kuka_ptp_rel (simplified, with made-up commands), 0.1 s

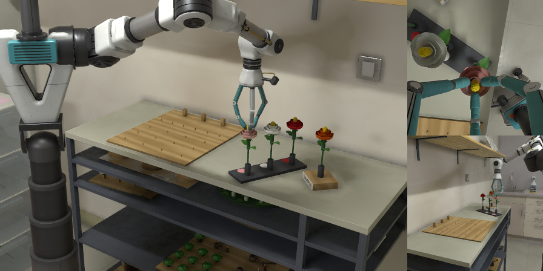R joints 56 146 -95 101 -65 62 16, -4 -684 198, 0 0 -100, -37 93 0, 20, tips 0 -16 199, 14 8 199, -15 8 200. Torso joints 442. Base. Camera -1778 -198 927, 91 -17 -39, -18 -98 1

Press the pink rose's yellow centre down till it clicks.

PTP_REL {A1 -0.19, A2 0.21, A3 0.37, A4 0.00, A5 0.24, A6 0.30, A7 -0.11}
GRIP(19.6)
